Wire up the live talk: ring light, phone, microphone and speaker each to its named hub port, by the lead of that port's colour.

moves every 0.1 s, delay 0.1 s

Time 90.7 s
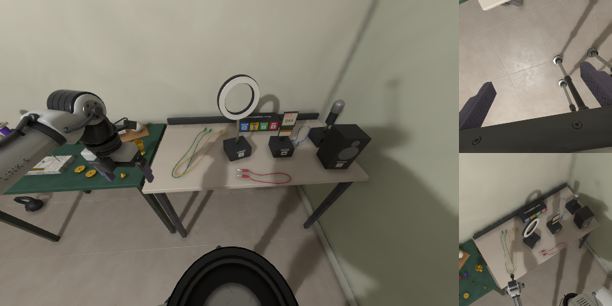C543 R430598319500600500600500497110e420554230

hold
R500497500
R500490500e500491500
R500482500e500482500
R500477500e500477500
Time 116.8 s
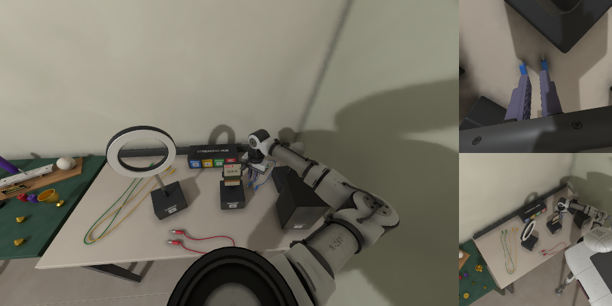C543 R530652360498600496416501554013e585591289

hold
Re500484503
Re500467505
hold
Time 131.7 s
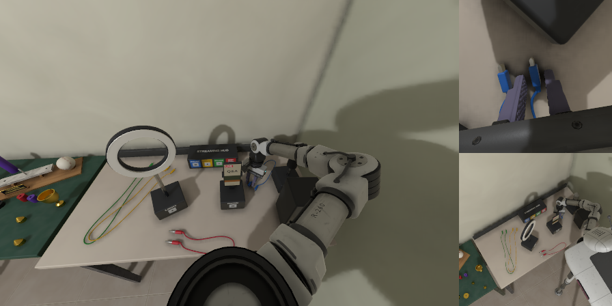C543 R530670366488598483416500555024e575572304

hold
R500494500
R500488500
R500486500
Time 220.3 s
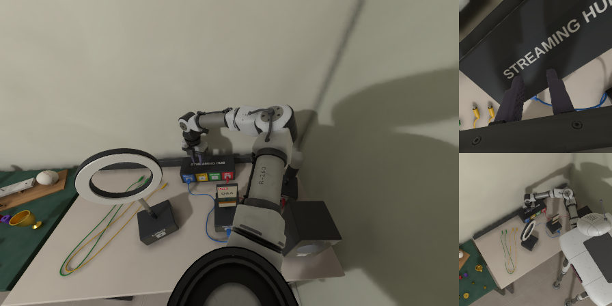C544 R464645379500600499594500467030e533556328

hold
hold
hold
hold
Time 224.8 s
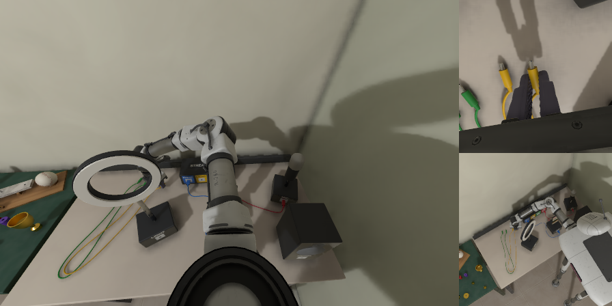C543 R418666359503600506588500453010e495569336

R528463497499490500500e532470495
R538471496499487500500e539474494
R544480496499485500500e544479492
R547487496499484500500e549493492
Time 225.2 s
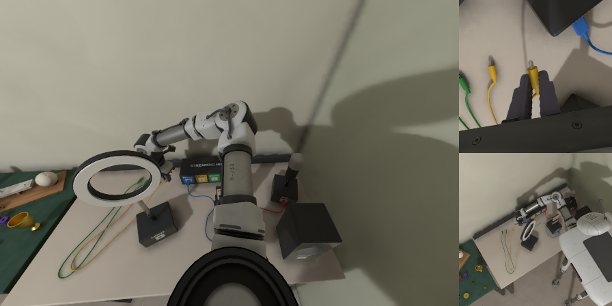C543 R432651358502600506595500468010e509557334

R548495496499484500500e553505492
R549501496500484500500
R547509495500484499500
R544516495499485499500
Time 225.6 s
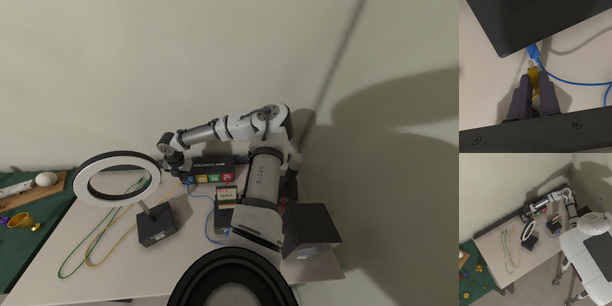C543 R453649356500600507600501492010e531556330

R532520497499489500500e525506491
R519519498500493500500
R508511499
R502504500
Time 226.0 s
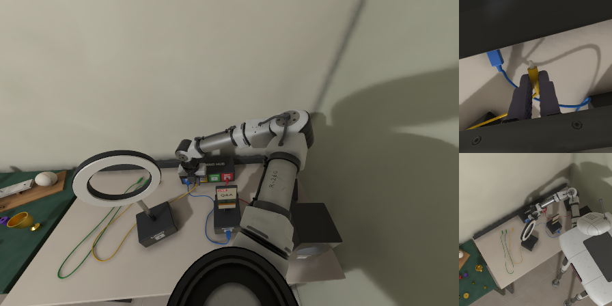C543 R465657355500600506600500506010e542558326

hold
hold
R506512506500499500500
R511522511500497500500
R509520511
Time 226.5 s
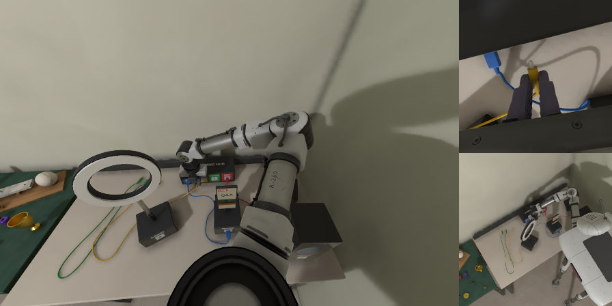C543 R466659356500600506600500507010e543560326

R503511508
R500504504500500500500
hold
hold
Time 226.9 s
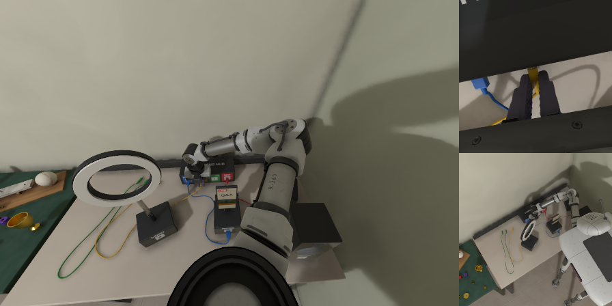C543 R468665359499600506600500509010e544564327

hold
R500500502
R500500504
R499500505
R499500505e495498502
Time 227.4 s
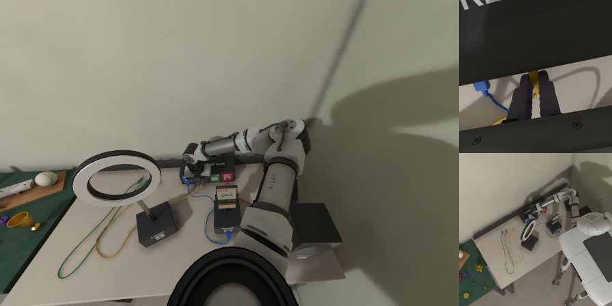C543 R468665360499600506600500509010e543565327

R499500505
R500500506
R499500507
R499500508
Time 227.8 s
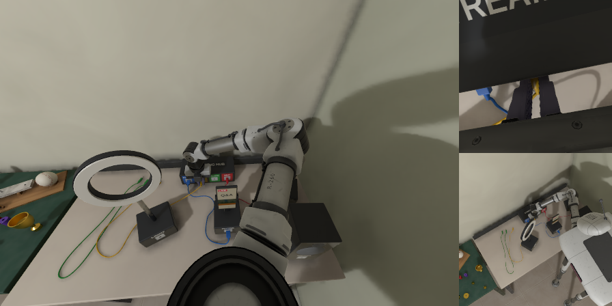C543 R468665362500600505600500509010e542565328

R499500509
R499500508
R499500507
hold
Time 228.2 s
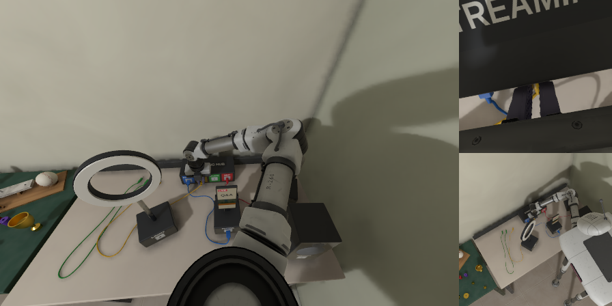C543 R467665363500600504600500509010e542565328

hold
R499500503
R500500499
hold
hold
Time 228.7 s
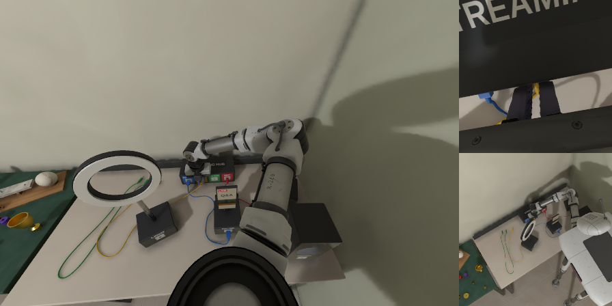C543 R468665363499600506600500509010e542565327

hold
hold
R500500499500500500520
hold
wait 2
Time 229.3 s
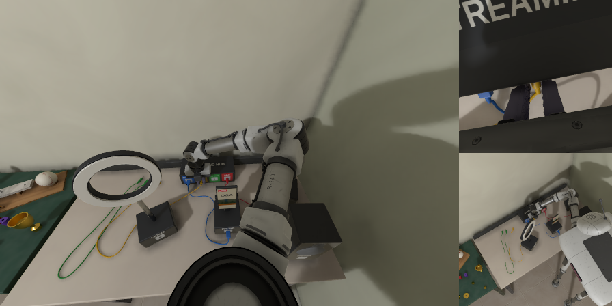C543 R468665362499600506600500509030e543565328

hold
hold
R500495500
R500488500
R499484499
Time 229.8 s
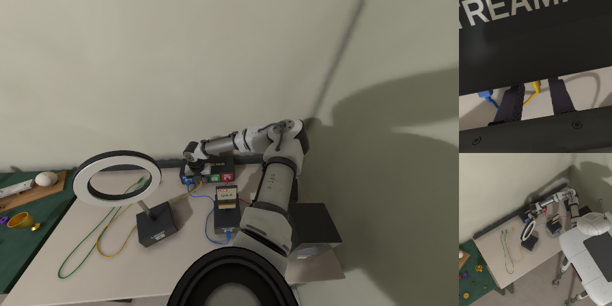C543 R468664362499600506600500509030e543565327

R498484499500501500500
R495483500500503500500e496488499
R490482500500504500500e493487500
R483482501500505500500e488491503
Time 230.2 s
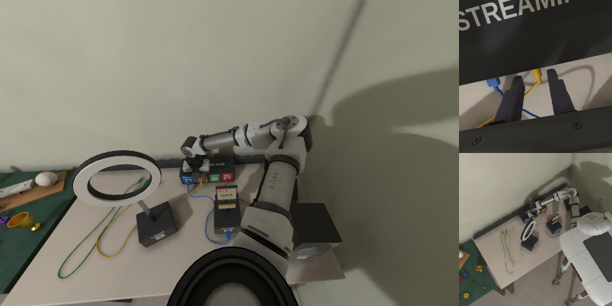C543 R467657362499600506600500507030e543560326

R479485501500506500500e485495505
R476489501500507500500e483496506
R473492501500508501500e480498507
R467494501500509501500e473500509
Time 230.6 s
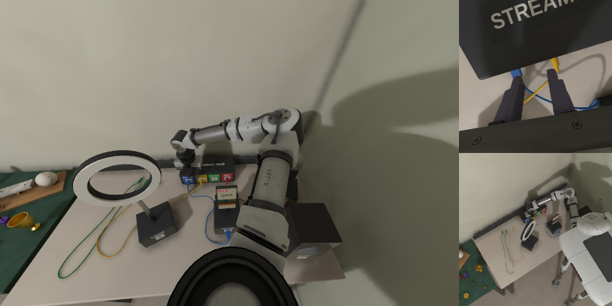C543 R458651362500600506600500498030e537557328

R459495501501512500500e465502511
R452497501501514500500e459504511
R450500502501514501500e456507510
R450506502501514501500e455510508
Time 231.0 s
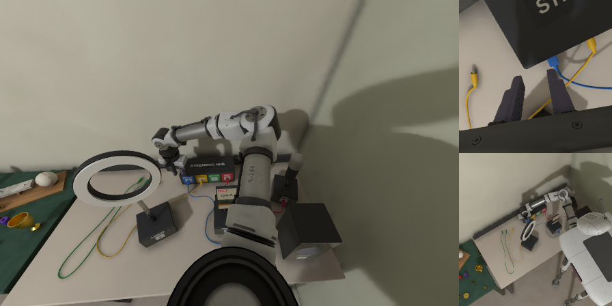C543 R441649363500600507598501481030e522558333

R451512501501515501500e455513506
R453518501501514501500e455517504
R456525501501513501500e456522502
R464527501501510501500e463522500
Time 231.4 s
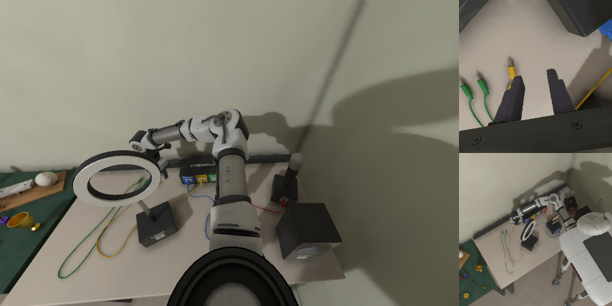C543 R418655363501600507591502458030e497567336

R476525501501507501500e474518499
R488517501
R496507500
R499501500500500500500
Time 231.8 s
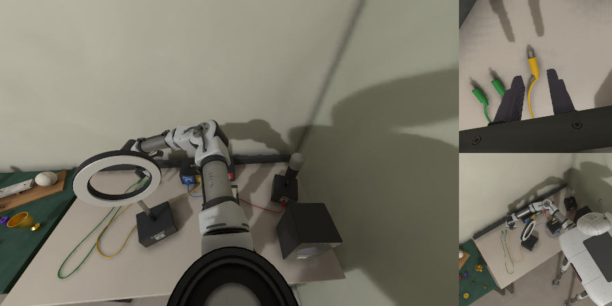C543 R409663363501600508587503450030e490572335

hold
hold
R501504501500500500496
R501508502
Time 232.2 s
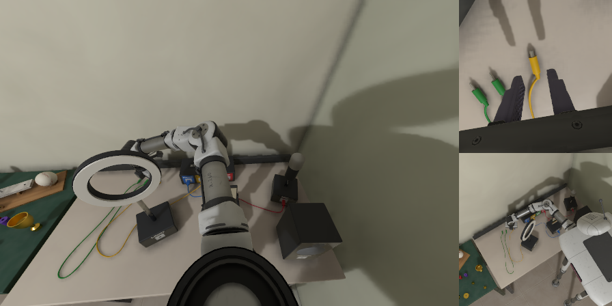C543 R408664363501600508587503450030e489573335

R500510502500499501500
R500510501
R501510501
R501510501500499500500
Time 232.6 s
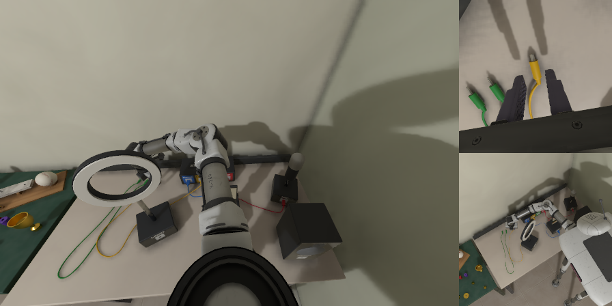C543 R409668364500600508587504451026e489576335

R500510501
R500510501
R500508500
R500505500
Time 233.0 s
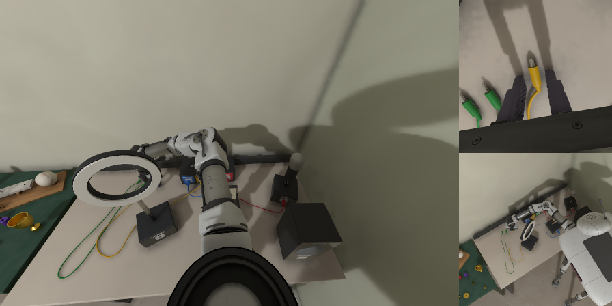C543 R409672364500600507587503452026e489578335

hold
hold
R500503500500500500474
hold
hold
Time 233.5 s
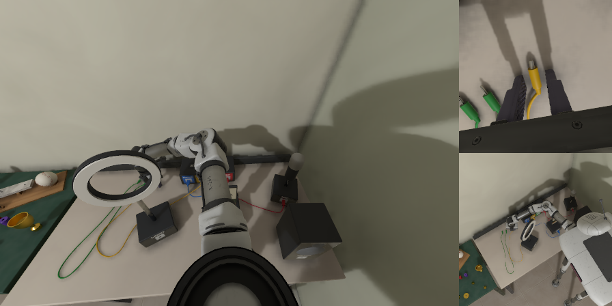C543 R409673364500600507587503452027e489579336

hold
hold
hold
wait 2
R501490495e505487500
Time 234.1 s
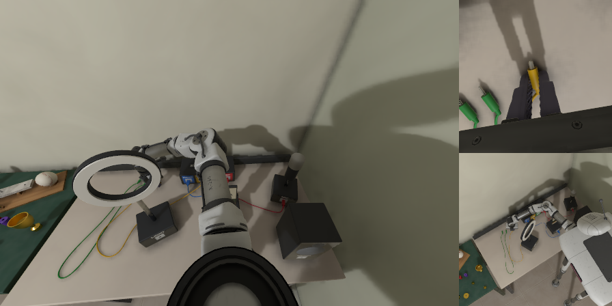C543 R409673364501600507588503452011e489579336

R506477489501499500500
R519468485499496500500
R532467484497493500500
R543473486496491500500e546477500
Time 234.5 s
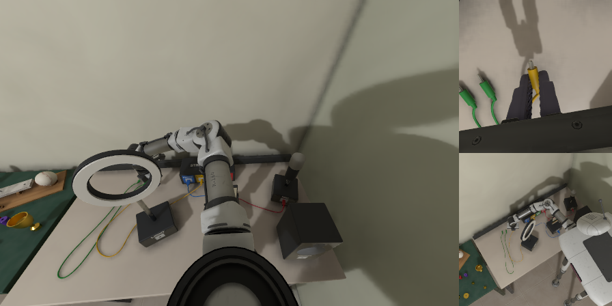C543 R413664360500600508589503454011e494571336

R548479487495489500500e549480497
R551485488494488500500e550484494
R552489487493488500500e551488491
R552491486494488500500e549491489
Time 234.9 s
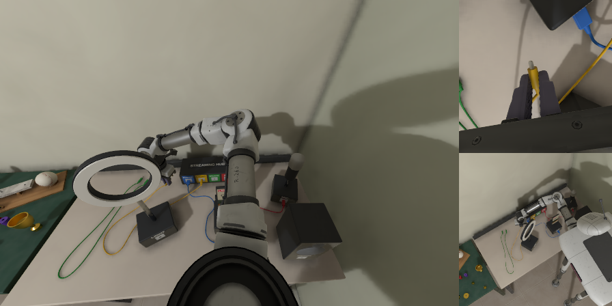C543 R432655355499600502595502468011e515562335

R551493483494488499500e547493487
R549495479494488499500e543493485
R547498474495488499500e540493483
R542500467496489499500e535492482
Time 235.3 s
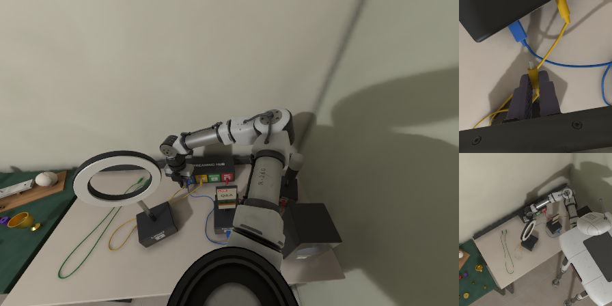C543 R457652346500600492599499488011e540558327

R535501460497489498500e529491483
R526502454498490498500e520490486
R517503451500491498500e517500490
R508504449501492498500e510510497
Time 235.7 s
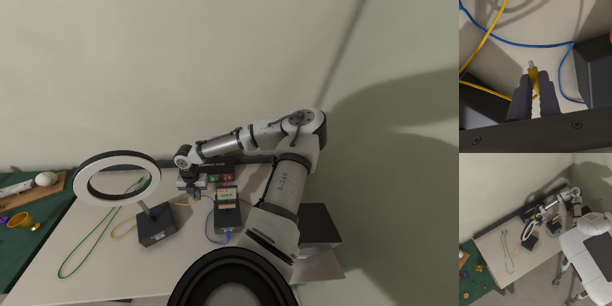C543 R470652331503599490600497502011e549555322

R499505449502491499500
R488504452504490499500
R478502456506489499500
R469500465507487499500e448499523
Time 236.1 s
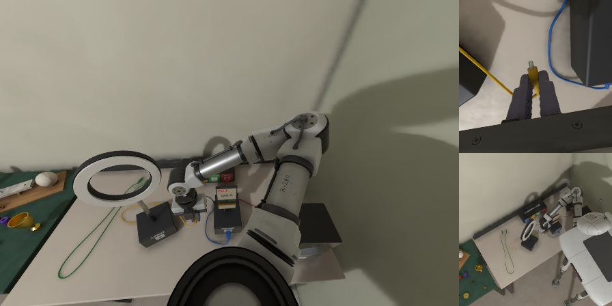C543 R470654309506600495599495515011e548557323

R463499475507485499500e439498522
R462500482507484500500
R465502486506484501500
R476505486503486501500
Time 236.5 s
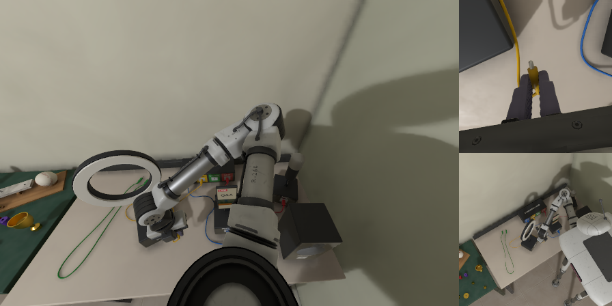C543 R454654296507599508592491538011e519558333

R487508486501489500500
R495506491
hold
hold
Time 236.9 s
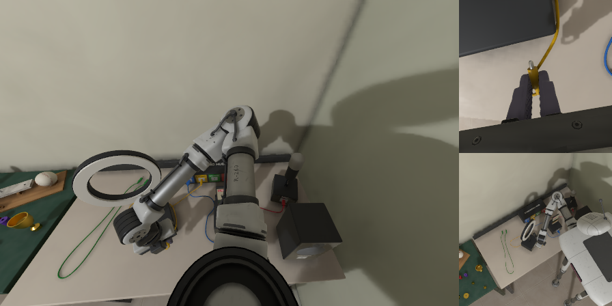C543 R448656292505599511587490549011e512560334

R486513498
R473524496e464520505
R478522498499500499500
R490512502
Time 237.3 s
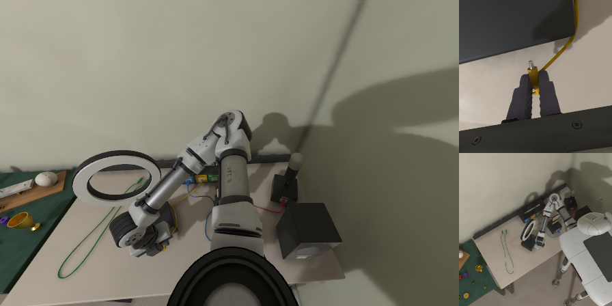C543 R442663291506599511587490549011e502566336

R498504503
hold
hold
hold
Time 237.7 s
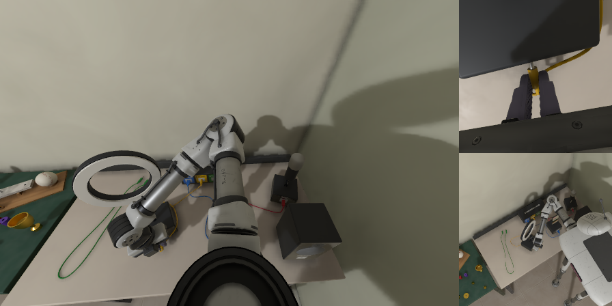C543 R440665292506599510587490549011e502567336

hold
hold
R499501500
R498501502
R497500503
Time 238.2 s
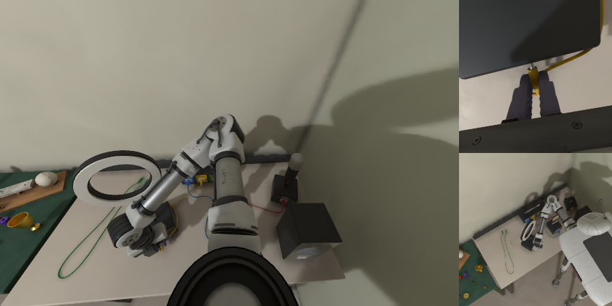C543 R440665292506599510587490549011e502567336

R497500504
R498500504
R498501504
R498501504
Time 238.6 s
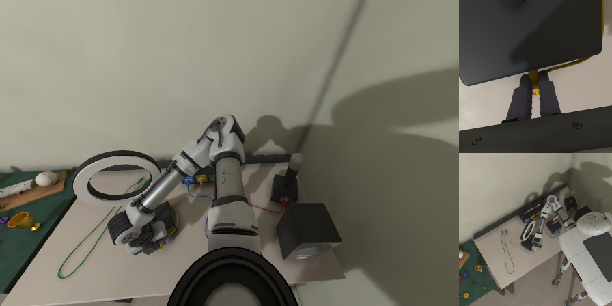C543 R439665293506599510587490549011e502567336

R497501505
R496501505
R496501505
R496501506
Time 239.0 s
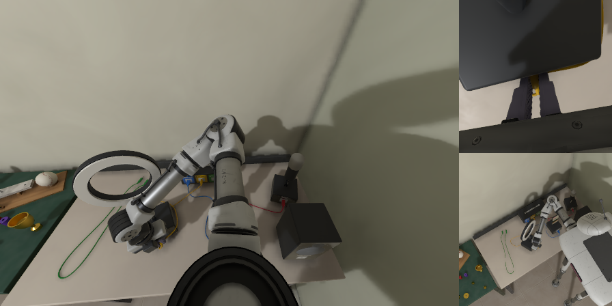C543 R438665295507599510587489549011e502568336

R496501505
R496501505
hold
hold
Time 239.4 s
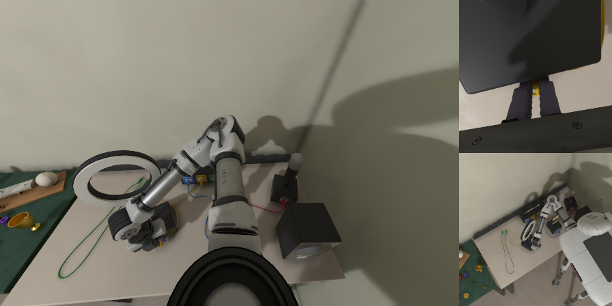C543 R438665295507599509587489549011e502568336

R498501501
R500500498
hold
R500500498
hold
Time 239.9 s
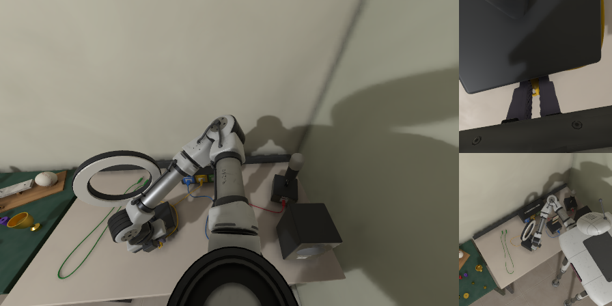C543 R439665295506599510587489549011e502568336

R500500498
R500500500500500500500
hold
hold
hold
R500500500500500500519
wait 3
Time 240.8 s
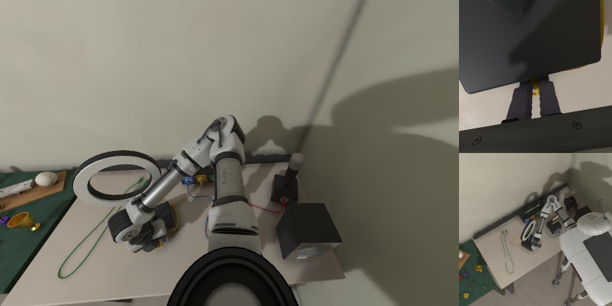C543 R439665295506599511587489549011e502568336

hold
hold
hold
R503495496
R506488491
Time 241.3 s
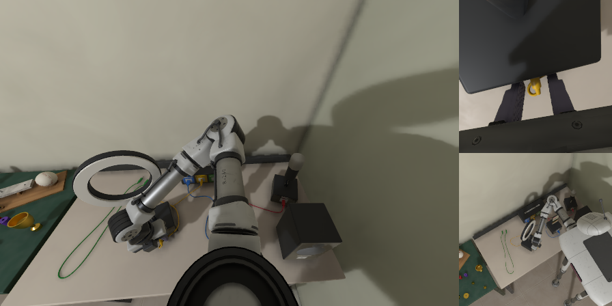C543 R439665295506599511587489549030e502568336

R509484494
R512483502500500499500
R519480507500504499500
R527476509499509499500e535477492
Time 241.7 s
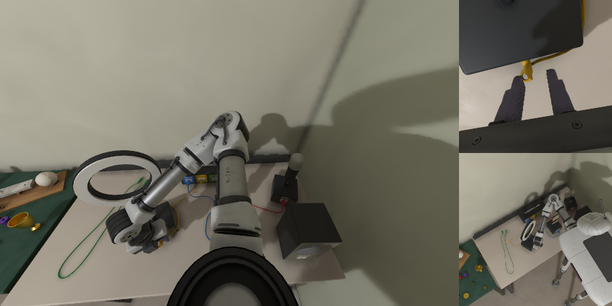C543 R443658294507599511587489548030e509562335

R532477510499513499500
R533481511499516500500
R533486513498518500500
R532489516498518501500e553506484
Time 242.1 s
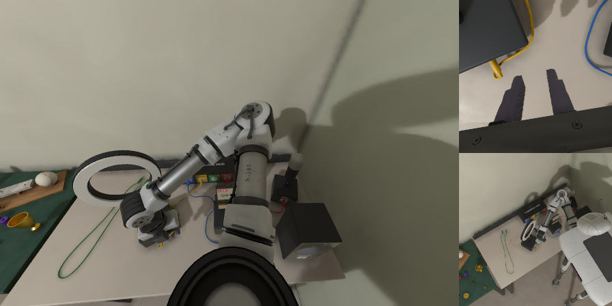C543 R455649298509599508594489532030e524555332

R531493524499517501500e555511482
R529497533500516502500
R523501541500513503500
R516504547501509503500
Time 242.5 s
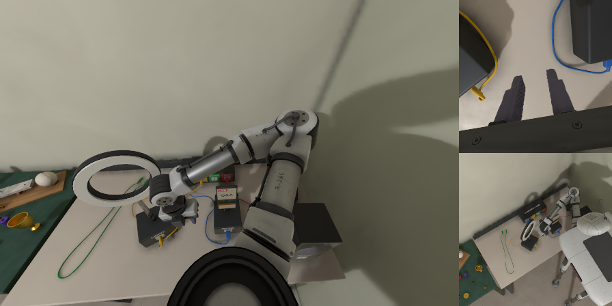C543 R468646308508600504599492507030e547557323

R508507550501505502500e515506493
R501509551502503502500e504507500
R491509550502503503500e494510507
R482508548502503503500e484513513
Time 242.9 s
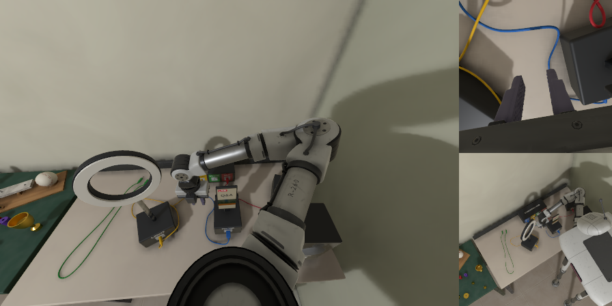C543 R472649332504600505600496497030e554562320

R472506542502503502500e475512518
R463505534502504502500e468510520
R456502526502505502500
R451500520501506501500
